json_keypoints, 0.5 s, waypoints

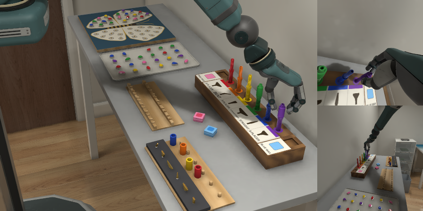R 719 -287 121, 3 -1 -100, 91 -42 3, 23, tips 15 28 124, 21 66 126, 4 66 125. Base. Camera 211 -1149 747, 17 82 -55, 98 -21 -1
{"arm": {"points": [715.2, -285.1, 241.3, 698.9, -277.6, 120.7, 738.2, -295.7, 122.1], "thumb": [15.2, 27.7, 124.4], "index": [21.0, 66.1, 125.7], "middle": [3.7, 65.9, 125.3]}, "base": [0.0, 0.0, 0.000]}

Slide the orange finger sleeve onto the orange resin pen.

{"arm": {"points": [660.9, -287.5, 294.7, 644.1, -279.3, 174.2, 682.6, -298.9, 175.2], "thumb": [15.2, 27.9, 124.4], "index": [21.0, 65.9, 125.7], "middle": [3.7, 66.4, 125.3]}}
